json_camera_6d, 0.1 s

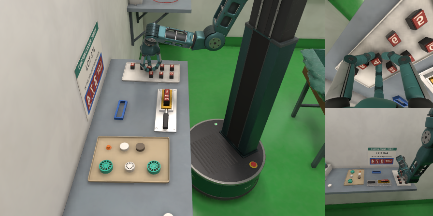R -59 -204 1407, 0 72 70, 25 68 -69, 22, tips 0 -20 153, 14 8 153, -18 10 153. Base. Camera 857, 0 -72 -70
{"arm": {"position": [-0.059, -0.204, 1.407], "rotation": [0.968, -0.176, 0.180, 0.252, 0.676, -0.693], "gripper": 0.022, "thumb": [0.000, -0.020, 0.153], "index": [0.014, 0.008, 0.153], "middle": [-0.018, 0.010, 0.153]}, "base": [0.000, 0.000, 0.000]}

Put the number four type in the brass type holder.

{"arm": {"position": [-0.059, -0.204, 1.407], "rotation": [0.968, -0.176, 0.180, 0.252, 0.676, -0.693], "gripper": 0.019, "thumb": [0.000, -0.020, 0.153], "index": [0.009, 0.005, 0.153], "middle": [-0.019, 0.010, 0.152]}, "base": [0.000, 0.000, 0.000]}
